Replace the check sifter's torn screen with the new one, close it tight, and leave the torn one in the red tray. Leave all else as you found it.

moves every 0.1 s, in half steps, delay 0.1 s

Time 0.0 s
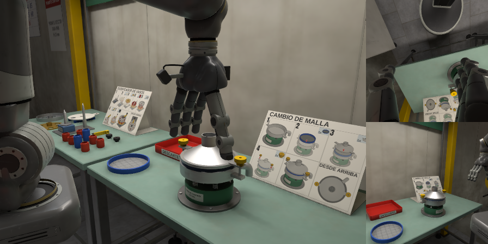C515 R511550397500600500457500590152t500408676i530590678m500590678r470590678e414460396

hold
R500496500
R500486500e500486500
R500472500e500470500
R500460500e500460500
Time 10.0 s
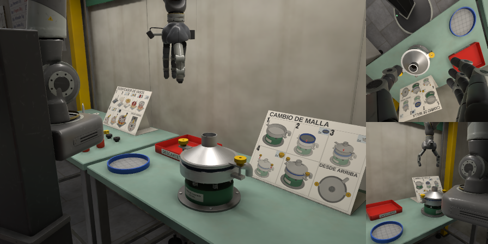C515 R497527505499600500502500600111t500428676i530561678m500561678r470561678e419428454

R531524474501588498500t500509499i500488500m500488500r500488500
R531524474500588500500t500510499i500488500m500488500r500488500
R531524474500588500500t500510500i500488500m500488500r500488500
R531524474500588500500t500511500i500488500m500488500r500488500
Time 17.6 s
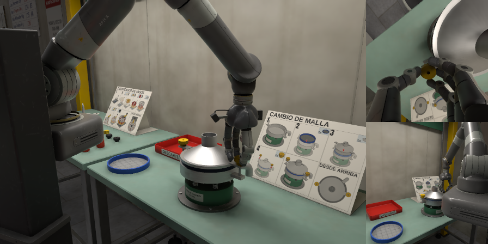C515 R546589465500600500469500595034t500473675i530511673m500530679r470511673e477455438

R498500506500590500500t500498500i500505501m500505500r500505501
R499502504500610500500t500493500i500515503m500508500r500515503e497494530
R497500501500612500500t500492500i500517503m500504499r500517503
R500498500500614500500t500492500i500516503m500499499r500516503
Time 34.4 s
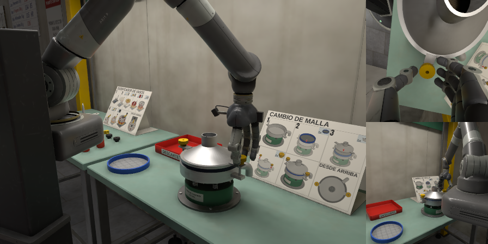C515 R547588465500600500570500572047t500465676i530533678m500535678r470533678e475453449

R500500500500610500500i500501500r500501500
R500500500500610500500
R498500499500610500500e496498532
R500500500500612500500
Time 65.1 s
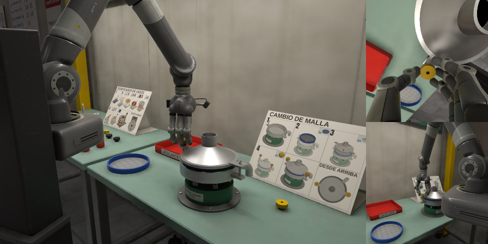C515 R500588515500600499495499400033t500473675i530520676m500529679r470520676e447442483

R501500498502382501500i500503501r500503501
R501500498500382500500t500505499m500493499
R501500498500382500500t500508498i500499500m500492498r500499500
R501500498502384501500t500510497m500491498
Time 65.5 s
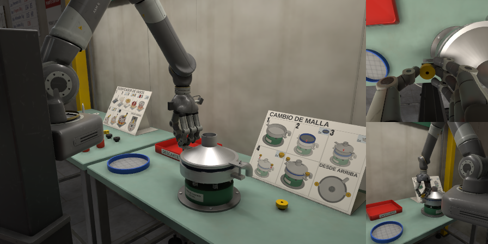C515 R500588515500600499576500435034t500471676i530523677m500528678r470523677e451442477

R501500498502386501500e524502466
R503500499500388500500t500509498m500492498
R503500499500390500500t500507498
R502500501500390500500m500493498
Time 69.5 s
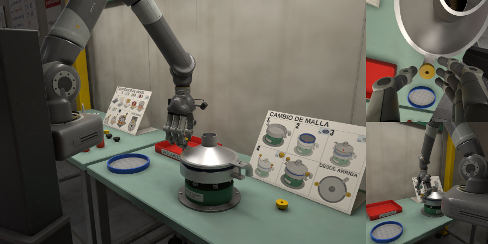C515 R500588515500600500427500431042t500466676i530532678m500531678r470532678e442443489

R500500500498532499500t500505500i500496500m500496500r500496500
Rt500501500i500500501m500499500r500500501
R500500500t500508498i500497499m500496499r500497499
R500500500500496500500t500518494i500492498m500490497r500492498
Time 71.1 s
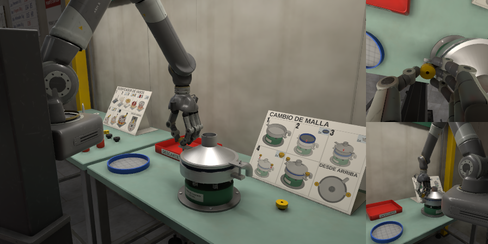C515 R500588515500600499590500457033t500473675i530520676m500529678r470520676e453442475

R503498499502388501500
R502500501500388500500
R504500501500388500500
R504498501500388500500
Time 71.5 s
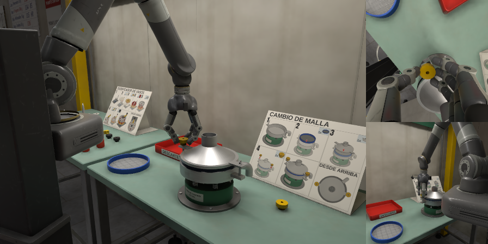C515 R500588515500600500592500540033t500473676i530520676m500528678r470520676e457442469

R504500501500388500500
R501500503502388501500e525508466
R501498503502388501500
R501500503500388500500
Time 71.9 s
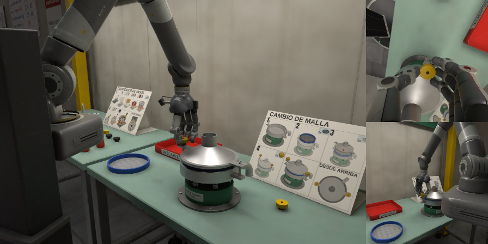C515 R500588514500600500530500595033t500473676i530520676m500528678r470520676e462444462

R501500503500388500500
R501500504500388500500
R499500502500388500500e527514469
R499500502500390500500
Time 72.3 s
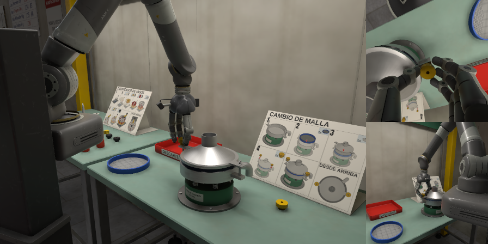C515 R500588514500600500439500579033t500473676i530520676m500529679r470520676e467446456

R499500502500392500500
R497500501500392500500
R497500501500394500500e529524463
R496500501499392502500e552548435
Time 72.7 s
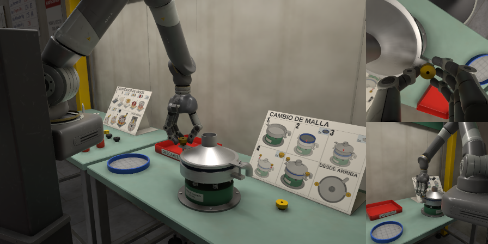C515 R500588515500600500402500518033t500473676i530520676m500529679r470520676e472450449

R496500501499388502500e572574412
R498498499502416501500e555564427
R498494499502464501500
R497488501
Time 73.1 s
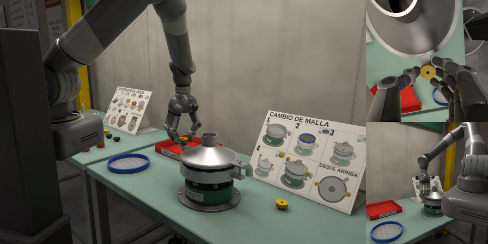C515 R500587515500600501413500451033t500473676i530520676m500529679r470520676e482461436

R498484499
R499482497e494494494
R500480500t500508498e494496494
R499486502e495496496
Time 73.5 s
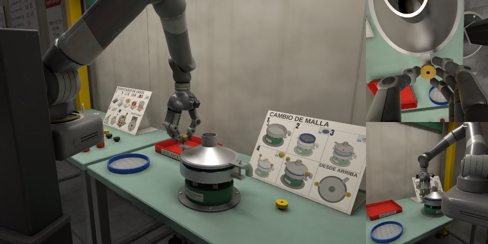C515 R500584515500600500413500451033t500474676i530520676m500529679r470520676e480459435

R500494500i500501501r500501501e498498499
Rm500488497
Rt500507498
Rt500506498m500490498
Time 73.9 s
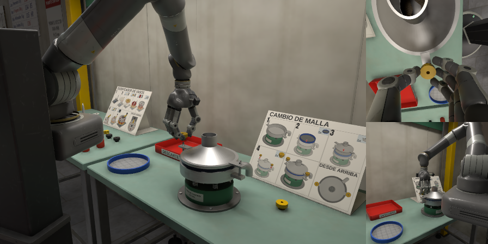C515 R500582515500600500413500451033t500473676i530521677m500529679r470521677e480459434

R503486505500504500500i500501500r500501500
R508468509500508500500t500505498
R525472527498530499500
R546496552498560499500t500504499m500489497
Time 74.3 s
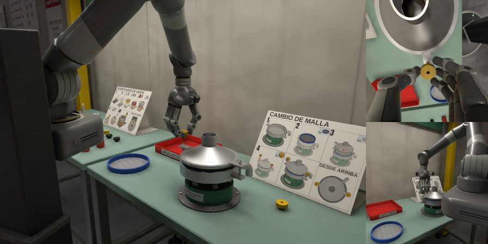C515 R502578516500600500410500457033t500473676i530522677m500530679r470522677e479458437

R564526571500576500500t500506498m500488497e542540566
R568550576500582500500t500508498i500499500r500499500e550556573
R565566571500582500500t500509497m500488496e546564580
R563572573501580498500i500498499m500487496r500498499e540568580
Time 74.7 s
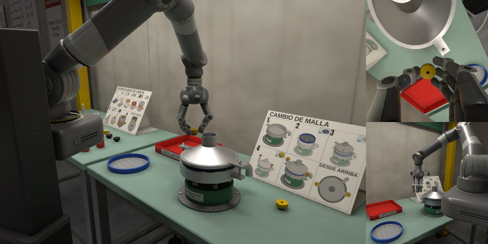C515 R515585531499600499401499514033t500473676i530521677m500529679r470521677e489469453

R558580567501572496500i500498500e536572572
R551592556501562496500
R540604540501548498500
R525610527501532498500
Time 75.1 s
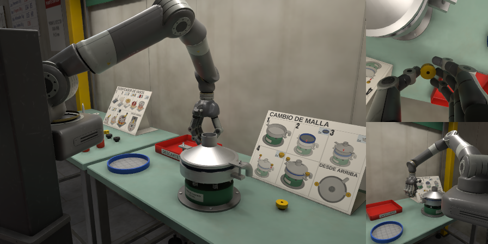C515 R527604545499600499421499561033t500473675i530520677m500529679r470520676e496486469

R514606517503518497500e520572529
R506594508503508497500e515562518
R502570501t500507498i500501500m500488497r500500501e512548510
R500544500501500498500
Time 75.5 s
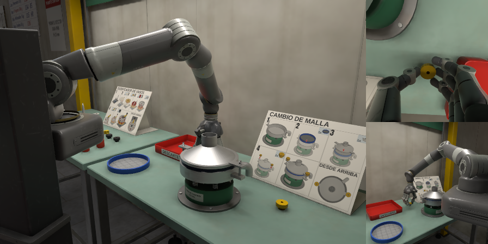C515 R530626548499600499429500571033t500473675i530519677m500529679r470520676e500501475

R501522498t500503499m500494499
Rt500499500i500499500m500500499r500500499
Rt500498500i500501500m500502500r500502499
R500502500t500497500i500503500m500503500r500503499
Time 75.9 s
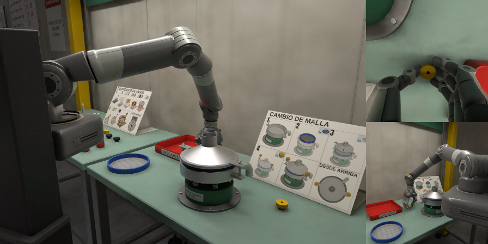C515 R530630548500600500429500571035t500472675i530520677m500530679r470520676e500502475

Rt500496500i500505500m500504500r500505500
Rt500491500i500513501m500508500r500511501
Rt500491500i500513501m500505500r500512502
Rm500502499r500511501
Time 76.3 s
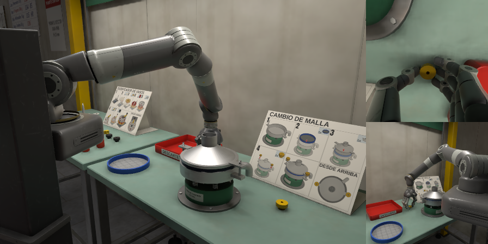C515 R530631548500600500429500571046t500467676i530528677m500536679r470527676e500502475

Ri500506500r500506501
Ri500503500
Rr500502501
hold
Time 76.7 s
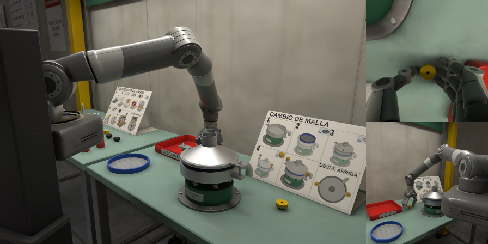C515 R530631548500600500429500571052t500461676i530536678m500536678r470536678e500502475

Rr500501500
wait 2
R500488500
R500468500
R499438497500512500500
R499412496500528500500
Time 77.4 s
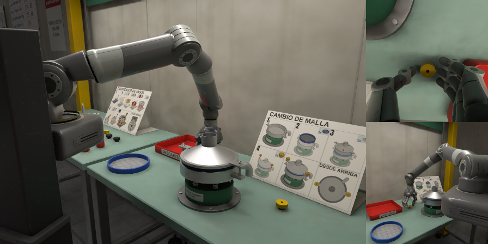C515 R530626548500600500430500572052t500461676i530536678m500536678r470536678e499497474

R499396491500538500500e481428475
R497388484500544500500t500499500i500501500m500501500r500501500e479426468
R498388474499548502500t500490500i500510500m500510500r500510500
R496388465499548502500t500488500i500512500m500512500r500511500
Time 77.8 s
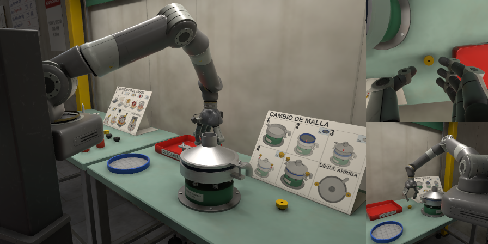C515 R530602545501600500455500589053t500461676i530537678m500537678r470537678e494480467

R494394454499548502500t500490500m500510500r500510500
R491400443499550502500
R491410430499550502500e455430444
R493418418499548502500
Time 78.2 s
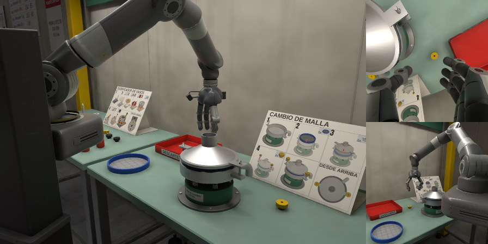C515 R528580534501600501491499600074t500451676i530548678m500548678r470548678e484462456

R491428409499546502500
R487438402499546502500
R487448397499548504500
R488456393499550504500e434452452
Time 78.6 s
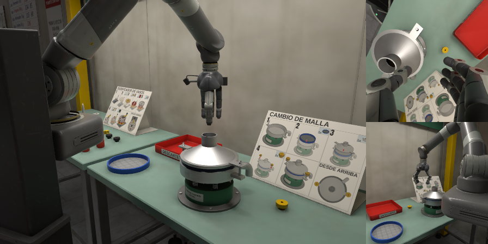C515 R526564514501600501526499596074t500450676i530548678m500548678r470548678e469448443

R488478398497556501500e441462460
R488506406497560501500
R492526434499550502500
R498534468499532502500
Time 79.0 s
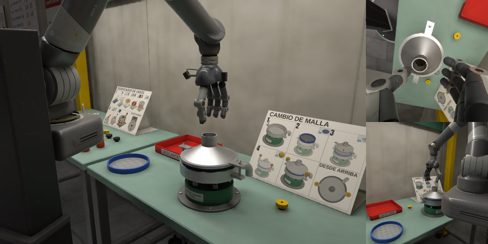C515 R523562493501600500564499577074t500450676i530548678m500548678r470548678e459442437

R501528490499518502500
R499518497
R498508499500502500500
hold
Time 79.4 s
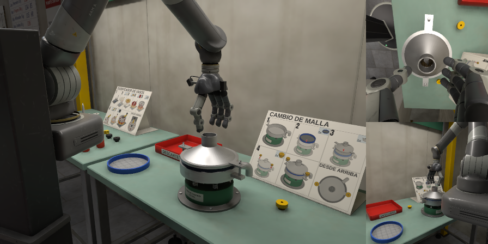C515 R523567490500600500573500569074t500450676i530548678m500548678r470548678e461443437

hold
R500502500t500501500i500499500m500499500r500499500
R498512499t500503500
R495524496t500506500i500497500m500497500r500497500
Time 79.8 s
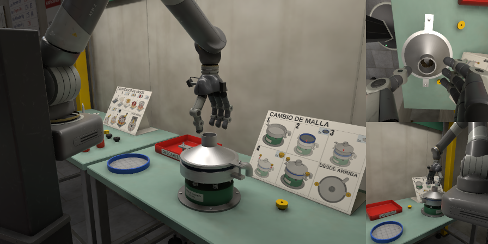C515 R523569490500600500573500568074t500451676i530548678m500548678r470548678e462443437

R497538497t500501500i500499500m500499500r500499500
R498546499t500503500i500496500m500496500r500496500
R497540501t500510500i500489500m500489500r500489500
R499528502t500512500i500488500m500488500r500488500
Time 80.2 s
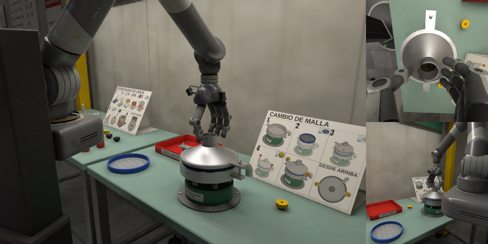C515 R523577490499600500573500568065t500455676i530543678m500543678r470543678e466446438

R500514500t500512500i500488500m500488500r500488500
Rt500501500i500501500m500500499r500501500
Rt500507498i500499499m500495499r500499499
Rt500518494i500495498m500489497r500494498
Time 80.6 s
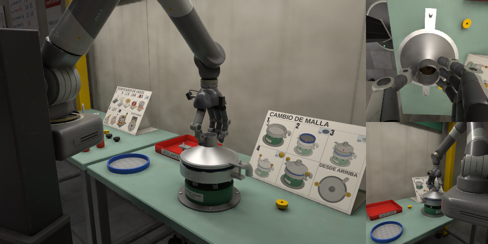C515 R523579490500600500573500568054t500463676i530536678m500540678r470536678e467447438

Rt500525491i500489497m500484497r500488497
R500498500
R502496501t500526491i500489498m500477495r500489498
R502486501501500498500i500491499m500474495r500491498
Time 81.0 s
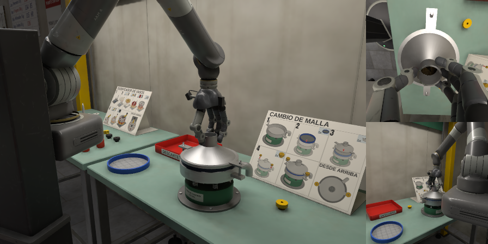C515 R522579490500600501573500569050t500469674i530526675m500541678r470528676e467447438

R502474501t500525492m500473495r500490498
R500466500501500498500i500494499m500472494e480486491
R501456496501500496500
R510448480
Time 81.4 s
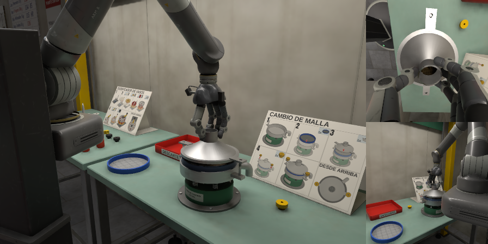C515 R523573489502600501573498569049t500469675i530524676m500541679r470527677e462444436

R522442463500496500500
R536452440502494501500
R548466421502496501500
R553480412500496500500e506512460
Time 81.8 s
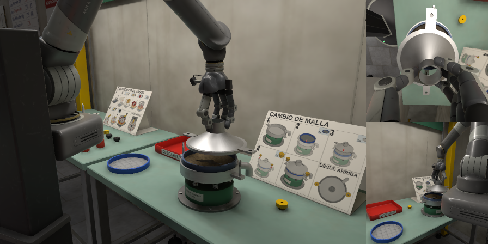C515 R530563477502600502571497571049t500469675i530524676m500541679r470527677e458442431

R553490412500496500500
R553498412500496500500e515516473
R553500412498496499500e516516484
R553502412498496499500e519518481
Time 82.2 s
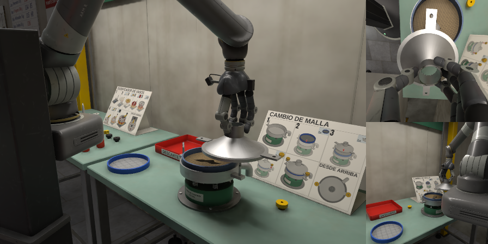C515 R542563457501600502568497573049t500469675i530524676m500541679r470527677e461445424

R553506412e523520486
R551512411501496498500e526524483
R550520415499494497500e530532472
R545538424499496497500
